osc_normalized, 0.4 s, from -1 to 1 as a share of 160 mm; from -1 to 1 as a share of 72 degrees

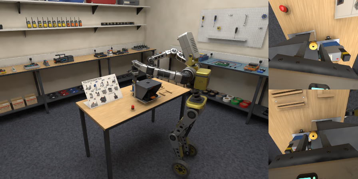R 521 -33 236, 0 0 -100, -98 20 0, 42. L 588 177 235, -1 0 -100, 77 -64 -1, 42. Base. Camera -322 1621 874, 49 -77 -39, -84 -53 -1

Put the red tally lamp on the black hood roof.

[-0.127, -0.159, 0.328, 0.000, 0.000, 0.000, 0.24, -0.079, 0.181, 0.208, -0.029, 0.006, 0.042, 0.23, 0.000, 0.000, 0.000]
